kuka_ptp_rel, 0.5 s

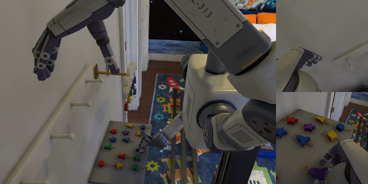R joints -23 30 -31 97 143 72 -24, 304 -335 28, 50 0 -87, 0 -100 0, 19, tips 15 23 125, 15 70 126, 6 44 74, -10 40 66, -21 39 59. L joints 0 136 43 73 125 -96 15, 414 369 921, 0 0 -100, -100 0 0, 96, tips 15 12 123, 21 -106 124, 4 -106 125, -13 -107 122, -28 -104 102. Torso joints 940. Base. Camera 310 763 1120, 1 -85 -53, -100 -1 0

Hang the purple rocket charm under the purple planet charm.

R: PTP_REL {A1 0.97, A2 -0.67, A3 -0.12, A4 -2.14, A5 -0.21, A6 -1.06, A7 0.37}
R: GRIP(4.3)
R: SET_thumb({thumb_x -0.3, thumb_y 7.0, thumb_z 0.1})
R: SET_index({index_x 1.2, index_y -10.3, index_z 0.2})
L: PTP_REL {A1 -0.06, A2 0.02, A3 0.00, A4 -0.04, A5 0.00, A6 0.03, A7 -0.02}
